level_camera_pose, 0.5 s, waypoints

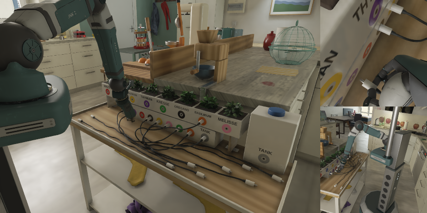R -182 473 1004, -30 65 70, 55 71 -43, 0, tips 19 37 106, 18 59 108, 7 44 63. Base. Camera 504, 0 39 92, 100 1 0
R455618501470565570555571457000t500500500i500500500m500500500 B500500500

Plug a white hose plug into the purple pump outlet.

R458618505466570563559568457001t503526480i507473478
